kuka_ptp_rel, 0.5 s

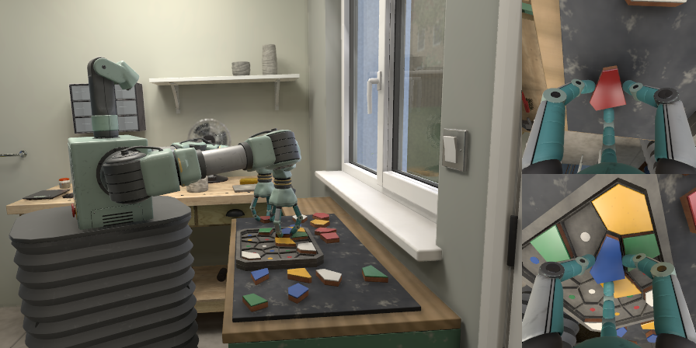R joints 97 10 -108 76 -105 90 -60, 555 -22 60, 0 0 -100, 12 -99 0, 46, tips 0 -32 147, 26 15 146, -27 15 146. L joints 89 28 -99 59 -116 97 -72, 633 246 32, 0 0 -100, 27 -96 0, 48, tips 0 32 147, 27 -16 147, -28 -16 147. Torso joints 331. Base. Camera -81 -1079 456, 46 87 -16, 88 -47 -4

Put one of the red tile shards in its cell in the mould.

R: PTP_REL {A1 0.19, A2 -0.01, A3 0.04, A4 -0.06, A5 0.12, A6 0.17, A7 -0.15}
R: GRIP(55.0)
R: SET_thumb({thumb_x 0.0, thumb_y -5.4, thumb_z 0.3})
R: SET_index({index_x 5.3, index_y 3.5, index_z 0.2})
R: SET_middle({middle_x -5.0, middle_y 2.9, middle_z 0.2})
L: PTP_REL {A1 0.18, A2 0.05, A3 -0.04, A4 -0.03, A5 0.05, A6 0.16, A7 -0.17}
L: GRIP(27.5)
L: SET_thumb({thumb_x 0.0, thumb_y -13.7, thumb_z -3.7})
L: SET_index({index_x -15.3, index_y 9.1, index_z -5.6})
L: SET_middle({middle_x 14.8, middle_y 8.3, middle_z -5.6})
